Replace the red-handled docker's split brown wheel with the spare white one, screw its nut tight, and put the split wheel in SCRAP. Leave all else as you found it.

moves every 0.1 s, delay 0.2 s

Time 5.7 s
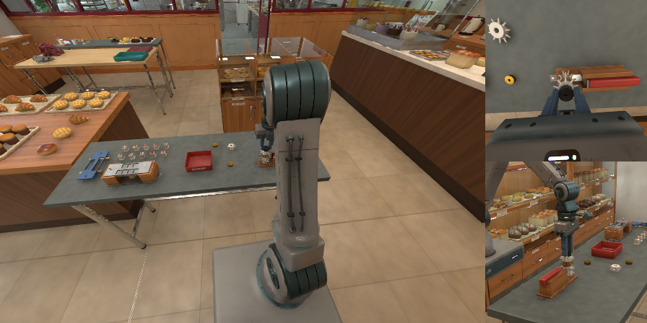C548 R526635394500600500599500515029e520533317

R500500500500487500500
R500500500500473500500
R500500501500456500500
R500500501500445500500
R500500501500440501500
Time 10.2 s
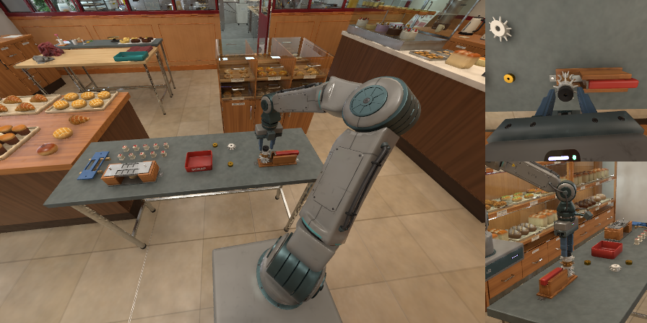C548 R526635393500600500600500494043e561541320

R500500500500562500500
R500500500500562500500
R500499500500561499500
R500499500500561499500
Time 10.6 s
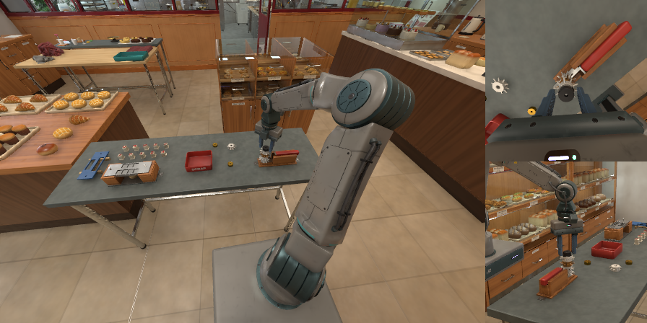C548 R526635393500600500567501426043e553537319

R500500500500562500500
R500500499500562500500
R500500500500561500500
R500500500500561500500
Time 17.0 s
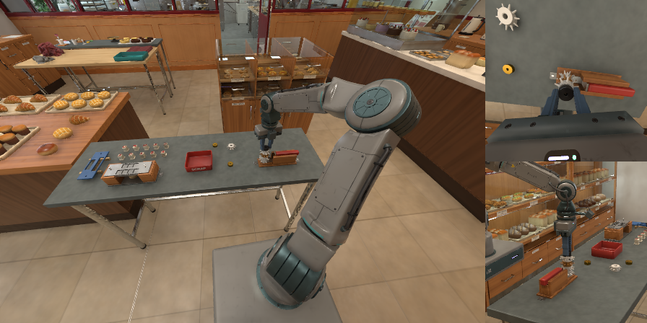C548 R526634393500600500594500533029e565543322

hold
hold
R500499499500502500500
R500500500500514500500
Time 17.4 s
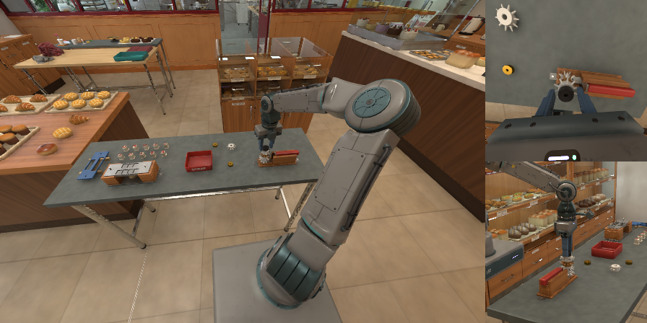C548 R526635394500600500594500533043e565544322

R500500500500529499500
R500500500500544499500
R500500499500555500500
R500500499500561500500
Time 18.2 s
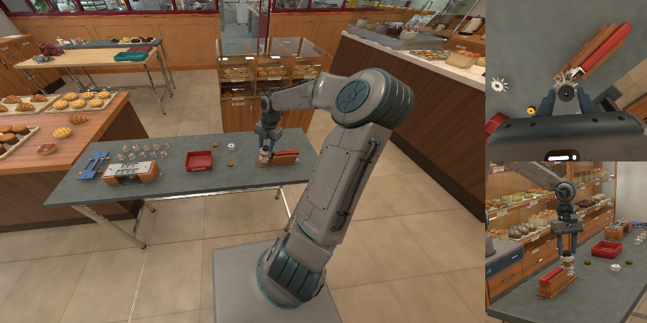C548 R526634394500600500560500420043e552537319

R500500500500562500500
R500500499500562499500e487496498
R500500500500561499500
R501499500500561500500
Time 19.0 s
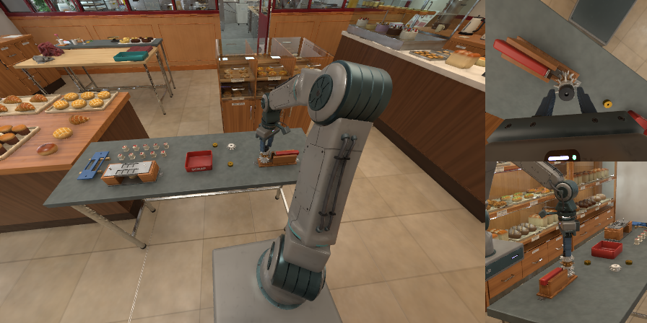C548 R526634394500600500414500448043e539534317

R500500499500561500500
R500500500500562500500
R500500500500562499500
R500500500500562499500
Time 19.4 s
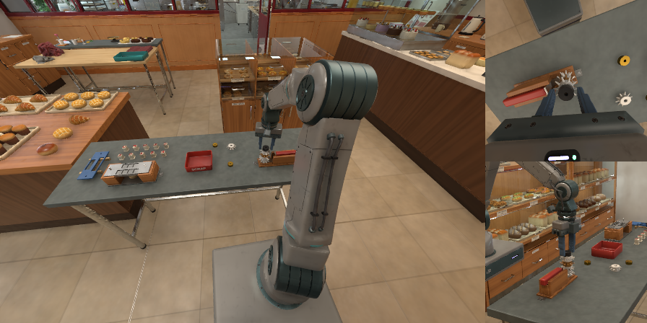C548 R526634393500600500406500534043e534533317

R500500500500561500500
R500499500500561500500e492500499
R500499500500562499500
R500500500500562499500
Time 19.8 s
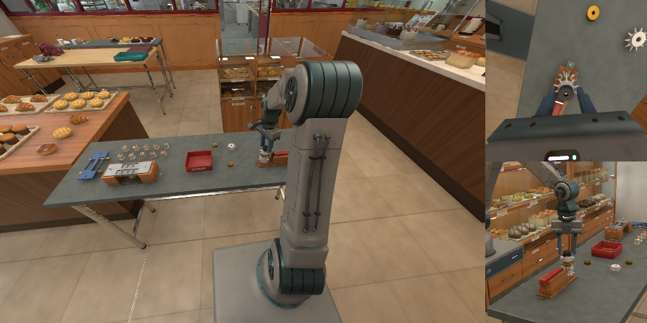C548 R526634394500600500467500594043e529533317

R500500500500562500500
R501500500500562500500
R501500500500561499500
R499500500500555499500
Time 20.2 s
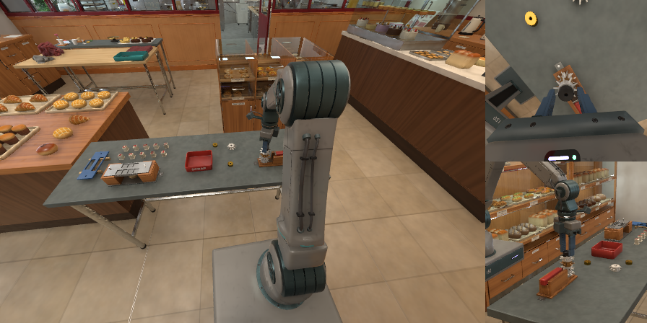C548 R526634394499600500562500578043e524533317

R499500500500547499500
R500500499500531500500
R501500500500515500460
R500500500500505500460
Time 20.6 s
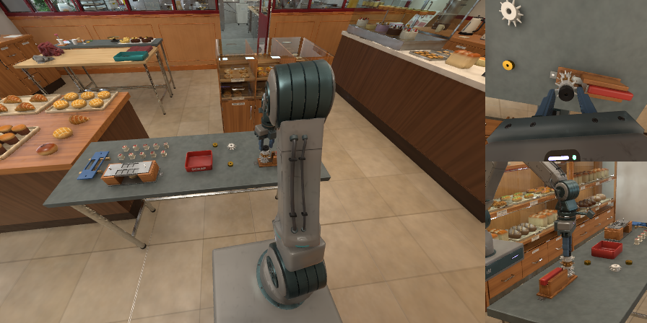C548 R526634394500600500596500527043e520533317

R500500500500501500472
hold
R500500500500498500500
R500500500500487500500
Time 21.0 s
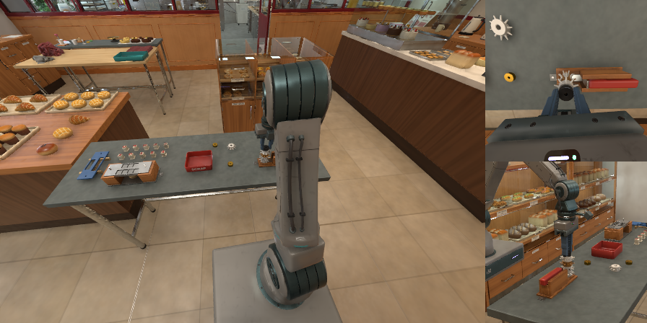C548 R526634394500600500598500519028e520533317

R500500500500472500500
R500500500500457500500
R500500500500446500500e514498500
R500500500500442501500
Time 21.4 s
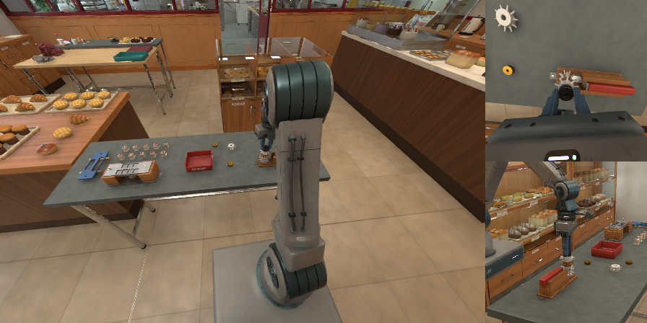C548 R526634394500600500585500553028e522533317

R500500500500441501500
R500500500500440501500
R500500500500440501500
R500500500500440501500
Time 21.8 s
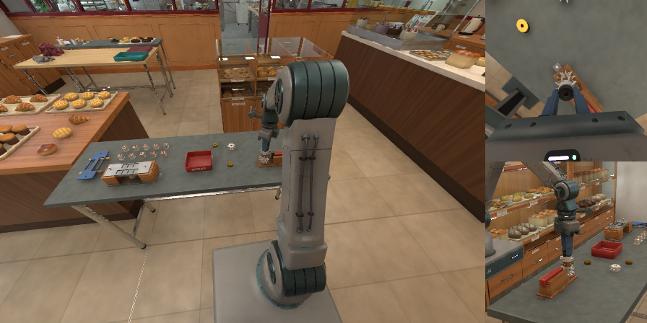C548 R526634394500600500516500599028e527533317

R500500500500440500500
R500500500500440500500
R500500500500440501500
R500500500500440501500
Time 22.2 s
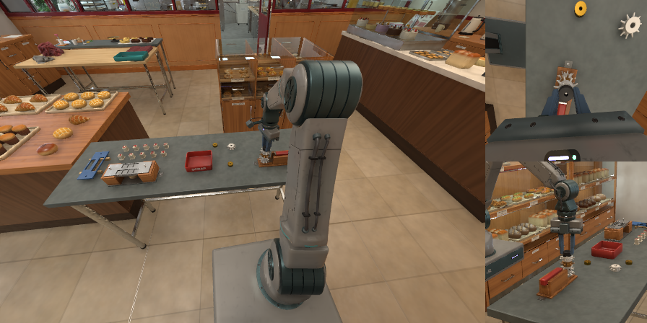C548 R526634393500600500444500583028e532533317

R500501500500440500500
R500501500500440500500e515502502
R500501500500440501500
R500501500499441501500
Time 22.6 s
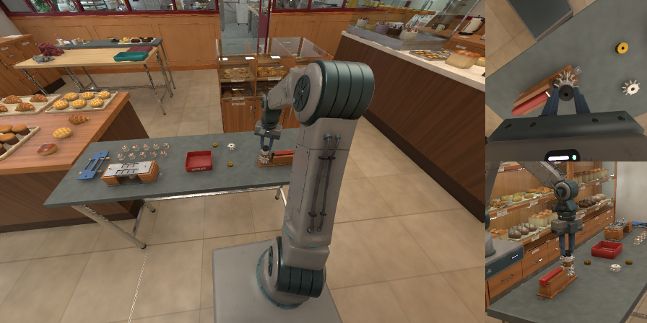C548 R526634394501600501401500511028e537533317

R500501500500441500500
R500501500500440501500
R500501500499440501500
R500501500499440500500
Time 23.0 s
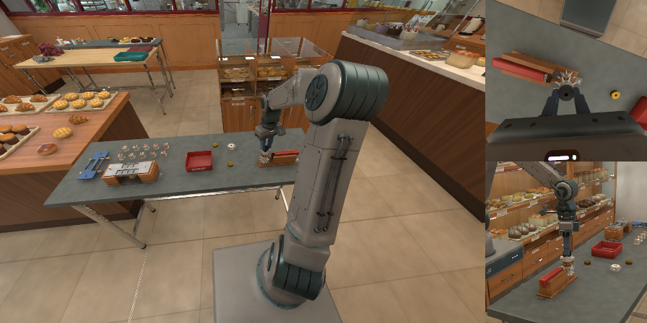C548 R526634394500600501434501425028e542534317

R500501500500440500500
R500501500500440500500
R500501500500440500500e519507503
R500501500499440500500
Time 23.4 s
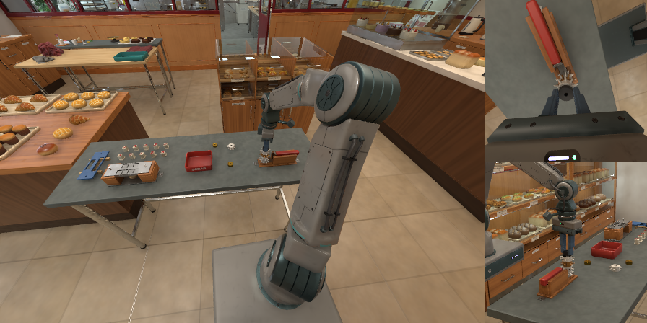C548 R526634394500600501504501400028e548535318

R500501500499440501500
R500501500500441500500
R500501500500441500500
R500501500500441500500
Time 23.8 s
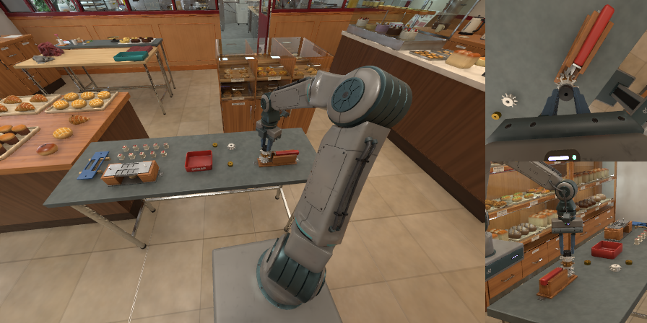C548 R526634394500600500579500438028e556538319

R500501500500444500500
R500501500500456500500
R500501500500471500500
R500501501500485499500
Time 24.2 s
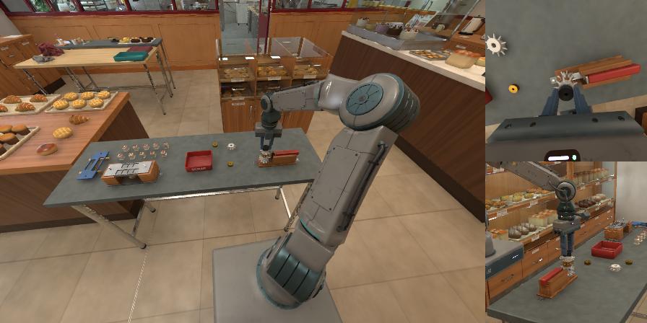C548 R526634393500600501599500515028e563542321

hold
hold
hold
R500501500500500500515
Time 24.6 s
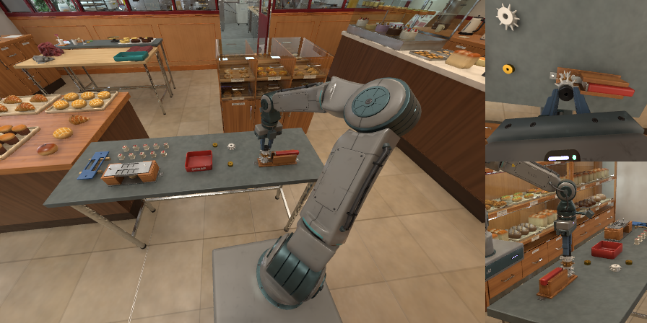C548 R526634394500600500594500534028e565543321

hold
hold
R500500500
R500500500500508500500
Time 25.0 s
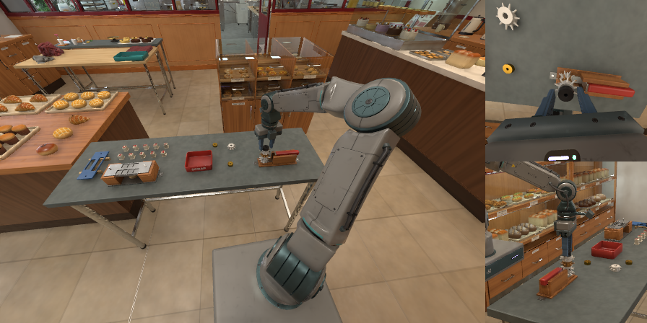C548 R526634393500600500594500534043e565543321

R500500500500522500500
R500500500500538500500
R500499500500551499500
R500500500500558499500
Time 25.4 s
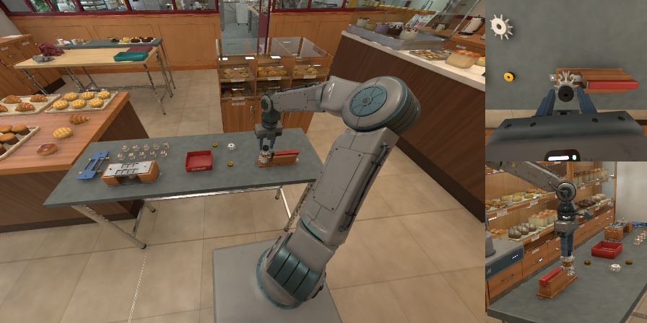C548 R526634394500600500600500495043e562541321

R500500500500561499500e482491496
R500500500500562500500
R501499500500562500500
R500499500500562499500
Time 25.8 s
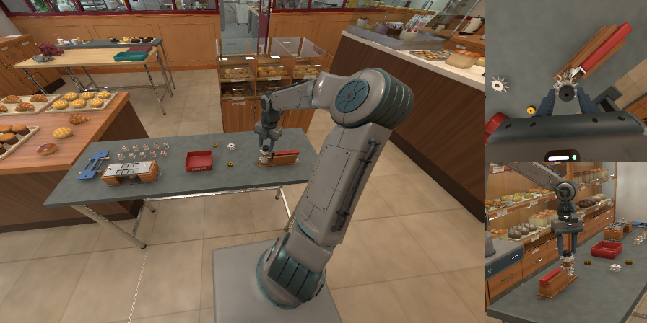C548 R526634394500600500569500427043e554538319

R500500500500562499500
R500500500500562500500
R500500499500562500500
R500499499500561499500
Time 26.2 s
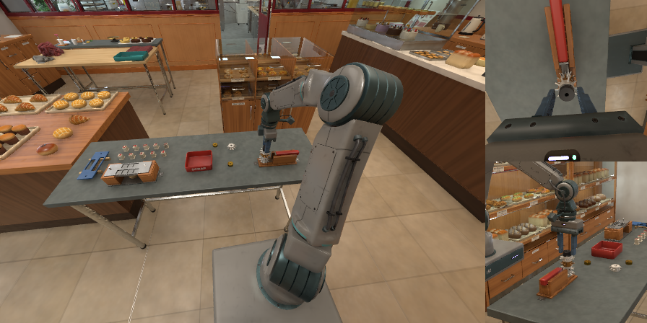C548 R526634394499600500475500403043e546535318

R500500500500561499500
R500500500500562500500
R500500500500562500500
R500500500500562499500e490499500
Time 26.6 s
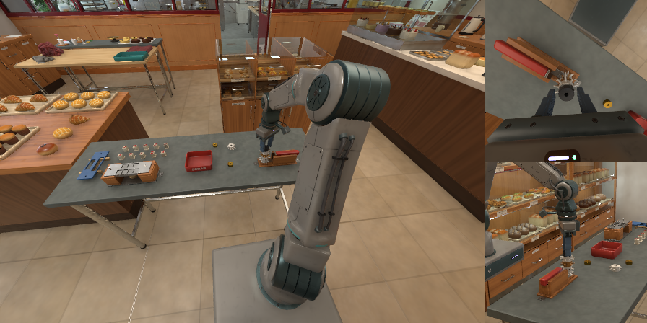C548 R526634394500600500414500448043e539533317

R500500500500562499500
R500500500500562500500
R499500500500561500500
R500500500500561500500
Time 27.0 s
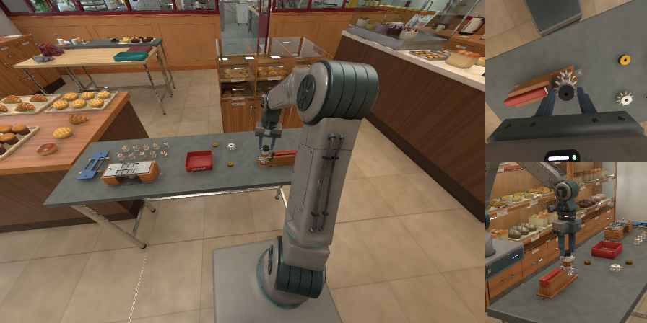C548 R526634394500600500406500535043e535533317

R500499500500562499500
R500499500500562499500
R500500500500562499500
R500500500500562500500
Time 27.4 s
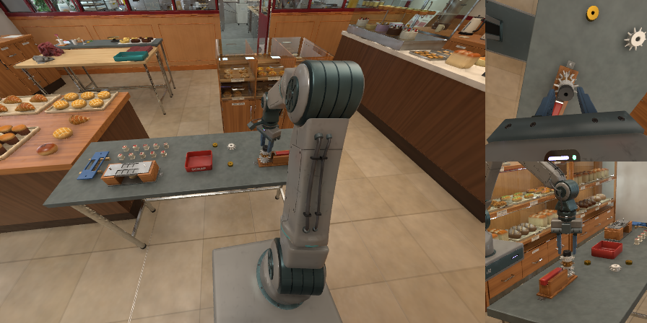C548 R526634394500600500468500595043e529533317

R500500500500562500500
R500500500500562499500
R500500500500562499500e491500499
R500499500501558499500
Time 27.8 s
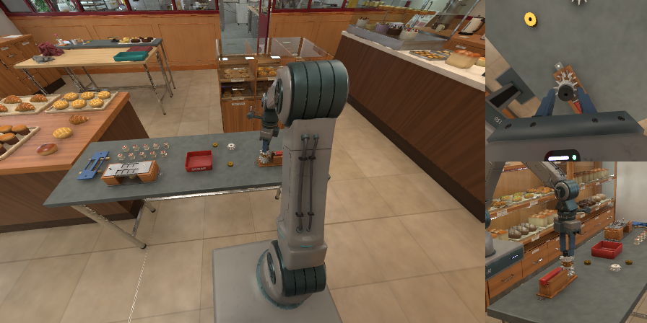C548 R526634394500600500554500584043e524533317

R501500500501553500500
R500500499500540500500
R500500500500523500500
R500500500500509500460
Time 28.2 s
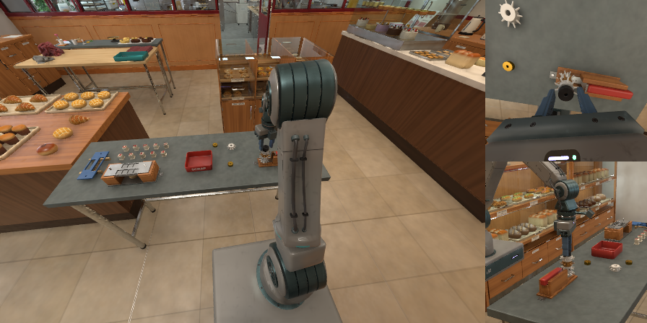C548 R526634394500600500597500526043e521533316

R500500500500502500460
R500500500500500500473
hold
R500500500500492500500
R500500500500479500500
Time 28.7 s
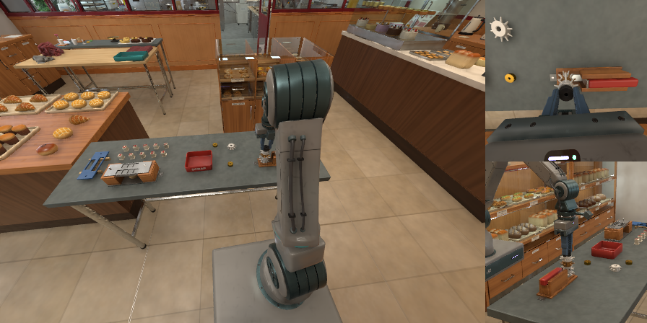C548 R526634394500600501598500518027e520533316

R500500500500463500500
R500500500500449500500
R500500500500441500500
R500500500500439500500
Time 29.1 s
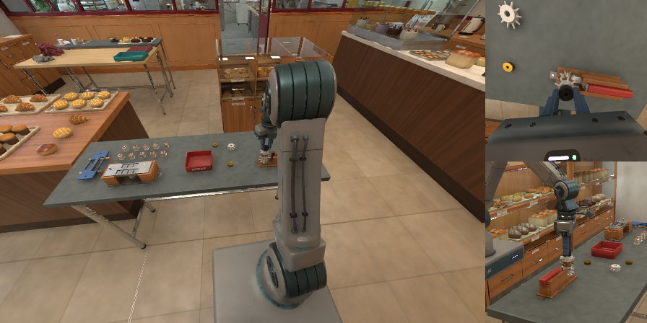C548 R526634394500600501585500553027e523533316

R500500500500438500500
R500500500499438501500
R500500500499438501500
R500500500500438500500
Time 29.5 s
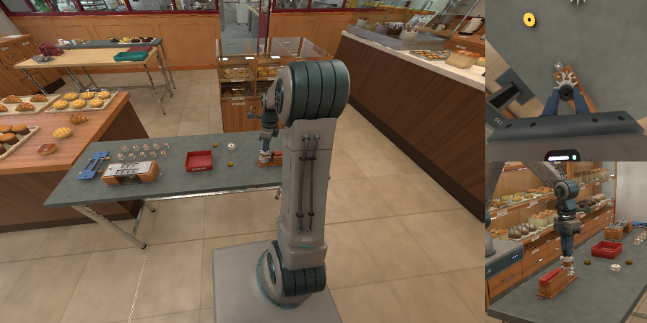C548 R526634394500600501513499599027e527532316

R501500500500438501500e515500500
R500500500500438501500
R500500500500438500500
R500500500500439500500
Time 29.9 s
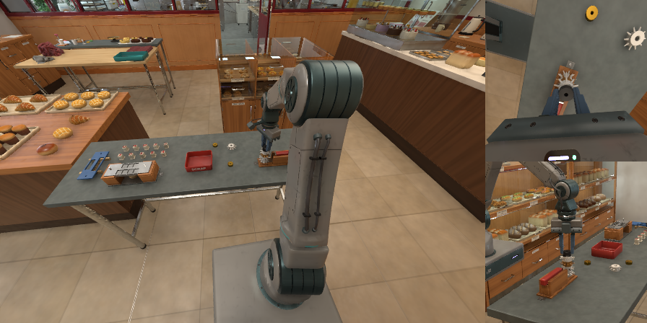C548 R526634393500600500431500572027e533533317

R500500501500439501500
R500500501500438500500
R500501501500438500500
R500501500500438501500e516503502
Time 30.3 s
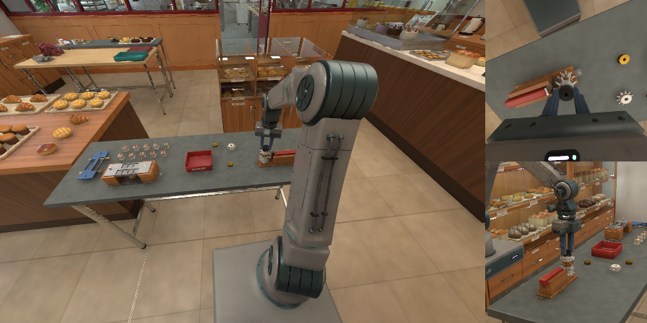C548 R526634394500600500402500481027e537533317

R500501500500438501500
R500501500500438500500
R500501500500438500500
R500501500500438500500
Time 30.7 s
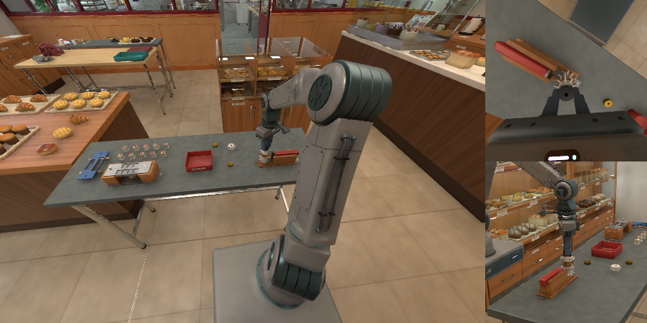C548 R526634394500600500453500412027e543534318

R500501500500438500500
R500501500500438500500e520506503
R500501500500438500500
R500501500500439500500
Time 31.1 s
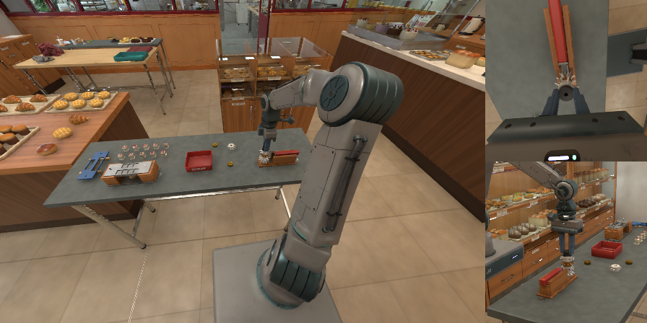C548 R526634394500600500529500404027e550536318

R500500500500439500500
R500499500499438500500
R500498500499441500500
R500497500500447500500
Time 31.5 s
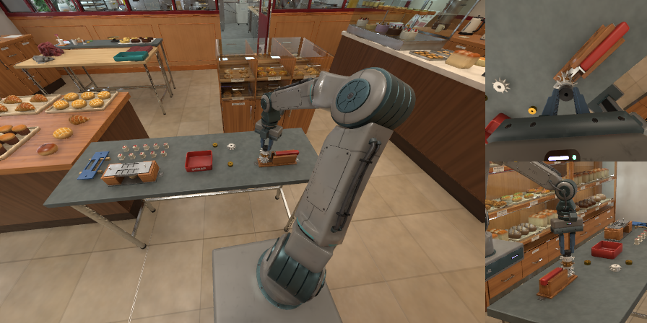C548 R526634393500600500596500473027e558539320

R500497500500461500500
R500498500500478500500
R500499501500491501500
R500500500
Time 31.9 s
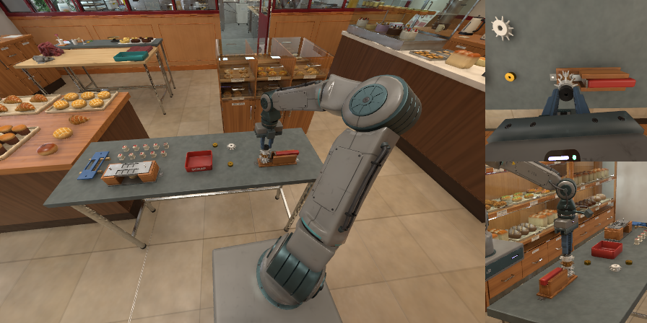C548 R526633393500600500596500530027e564542321

hold
hold
hold
R500493500
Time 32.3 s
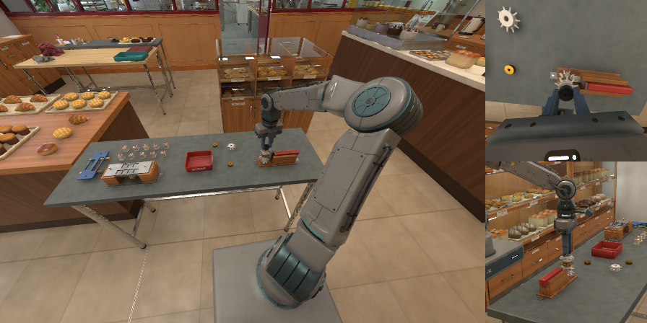C548 R526633393500600500595500532027e564542321

R499485500e505500497
R498477501e508502497
R495477502e503501499
R485485506500502500500e493501506
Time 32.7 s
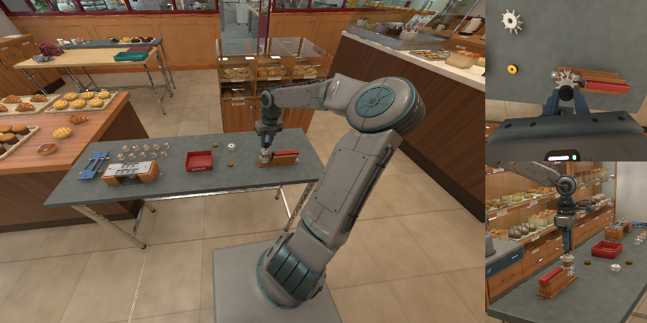C548 R525627394500600500595500532027e566542320

R473497510500504499500e486504516
R465515514500505499500
R461531516500506500500
R461541516500506501500
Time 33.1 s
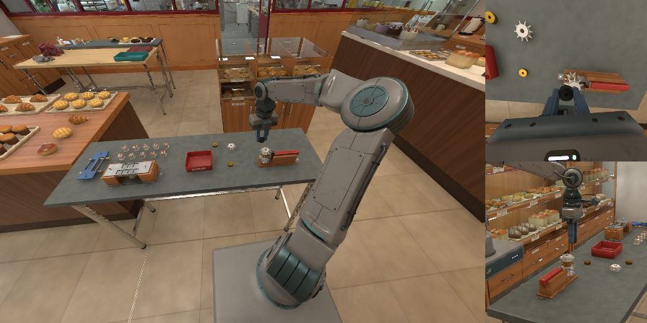C548 R514627398500600500597500526027e561544325

R464544514500505500500
R472544510501504500500
R480543507
R490538504
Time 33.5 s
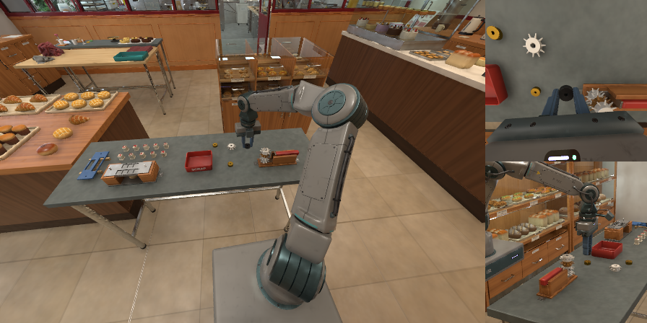C548 R501644403500600500598500520027e553554339

R496532502500501500500
R499523500
R499516499
R500509500
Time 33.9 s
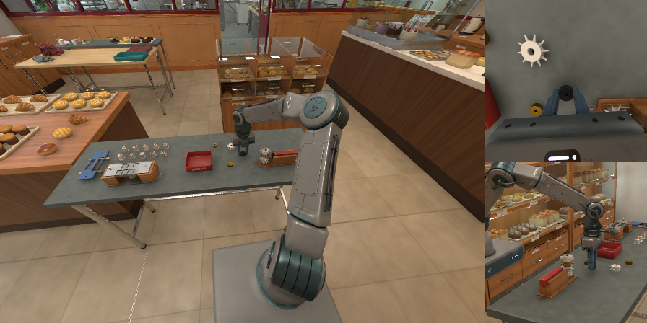C548 R498657404500600500598500518027e551560345

R501504500
R501503500
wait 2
R501503500500500500519
hold
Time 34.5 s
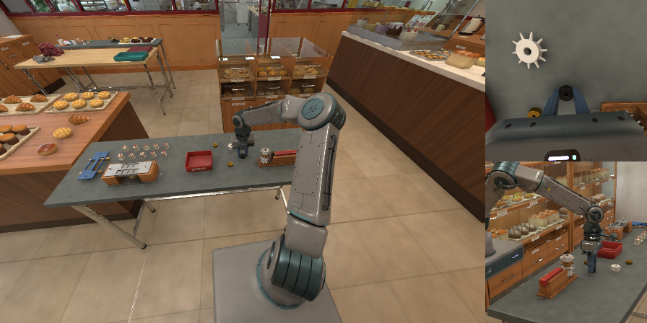C548 R498659404500600500598500518027e550561346

hold
hold
R500496501
R500489501
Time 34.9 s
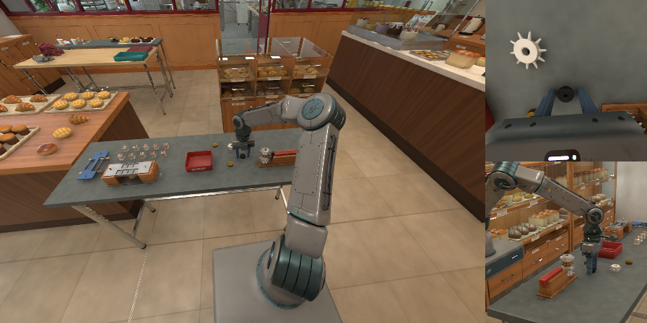C548 R498660404500600500598500518046e551561346

R501478500
R502468498500502500500
R506463497500505500500
R511462496500510500500
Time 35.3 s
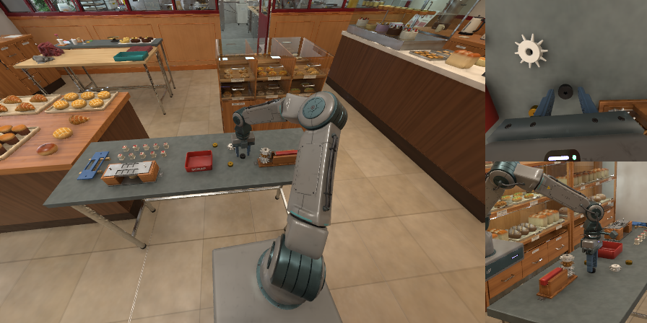C548 R499652404500600500598500517046e551557343

R519461493500517500500e509478476
R529461488500526500500
R538463485500533500500
R541464484500537500500
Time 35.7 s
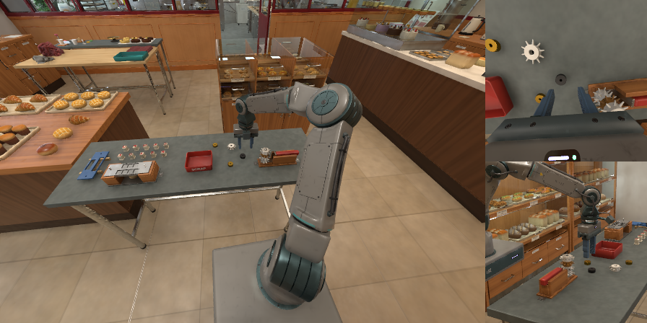C548 R504638402500600500600500499046e554548333

R539476484500535500500
R535496486499531500500
R526515490499523500500
R513527496
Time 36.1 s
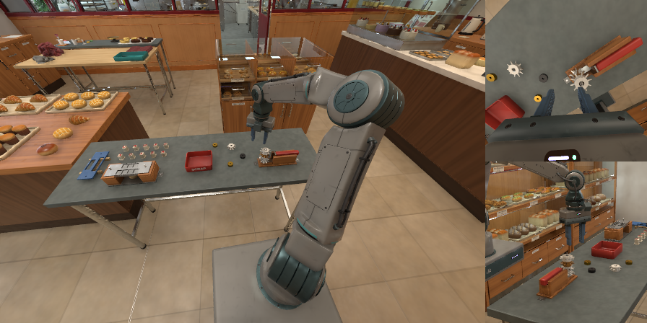C548 R521626395500600501587501451046e556538319

R503527499500503499500
R499522500
R499514500500500500500
R500507499
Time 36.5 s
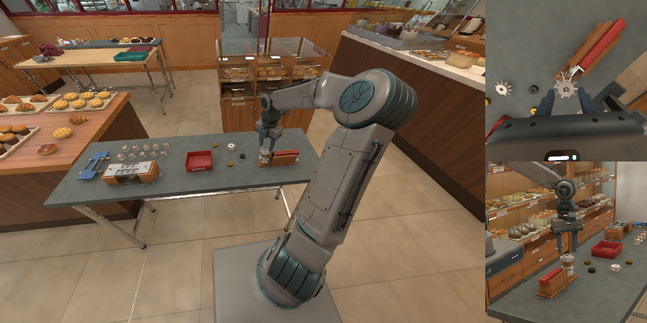C548 R526635394500600500578500438046e557539320

R501503500500500500460
R501501500500500500460
R500501500500500500460
hold
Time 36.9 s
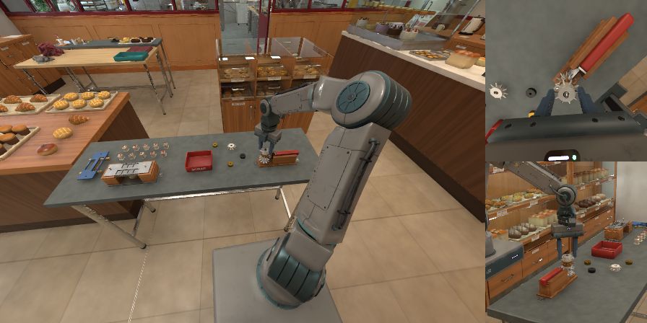C548 R526638394500600500578500438031e557540321

hold
hold
R500494500
R500486500
R500476500
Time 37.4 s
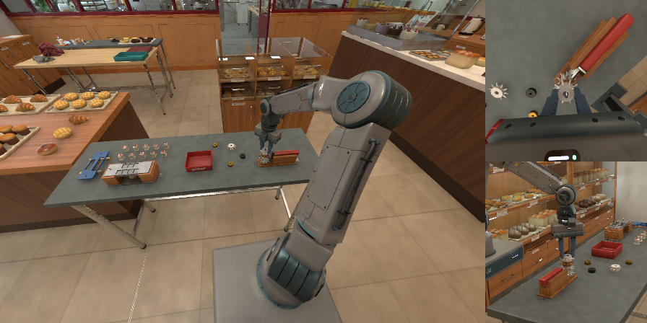C548 R526637393500600500578500438031e557540321

R500471500
R498469499
R494471497
R484483491
